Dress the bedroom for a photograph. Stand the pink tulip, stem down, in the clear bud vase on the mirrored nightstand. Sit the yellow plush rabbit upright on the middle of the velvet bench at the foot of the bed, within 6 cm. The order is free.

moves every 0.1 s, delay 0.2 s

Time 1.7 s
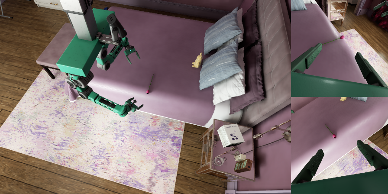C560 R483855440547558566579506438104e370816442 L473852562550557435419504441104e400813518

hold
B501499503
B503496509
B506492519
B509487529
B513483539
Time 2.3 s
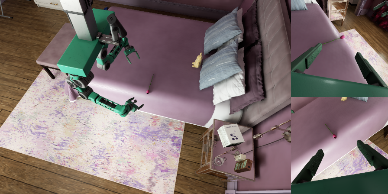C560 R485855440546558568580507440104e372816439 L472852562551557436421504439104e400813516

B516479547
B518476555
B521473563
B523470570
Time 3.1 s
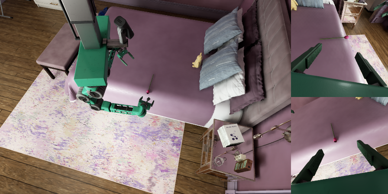C560 R509855447522558578595506468104e398816414 L458852559569557455443504418104e404813495

B529464585
B529464586
B528465584
B528466581
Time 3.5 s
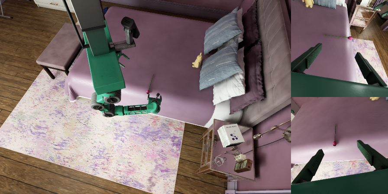C560 R527855460500558581600507495104e433816396 L447852553578557475468504405104e414813476

B526467576
B525469572
B522472567
B520475560
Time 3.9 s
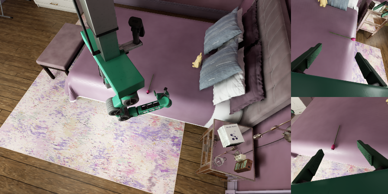C560 R538855472484558580599506515104e455816391 L441852548582557492487504401104e422813466

B517478552
B514481543
B511485535
B508489526
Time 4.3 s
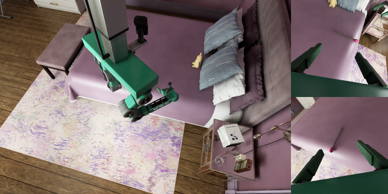C560 R545855484470558576594506533104e481816390 L437852541582557506505504400104e434813457

B505493516
hold
hold
hold
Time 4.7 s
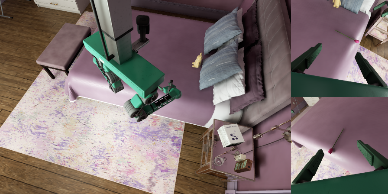C560 R547855488466558574592506538104e488816391 L435852540581557511511504401104e437813455

hold
hold
R500501501500500499460
R496505504501497495460
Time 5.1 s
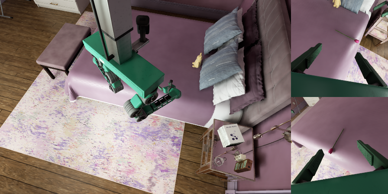C560 R546855488466558574593506537104e488816391 L435852540581557511510504401104e437813455

R491509508502494489460
R488513511503490484460
R486515512503488480460
R486515513503486478460
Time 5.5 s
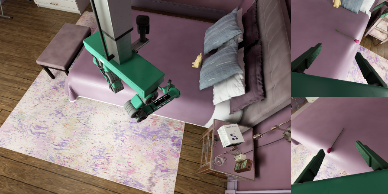C560 R544858490468560573591498542091e488817390 L435852540581557511510504401104e437813455

R487515512503486477460
R488514512503485477460
R488514511502485478460
R489513511502484478462
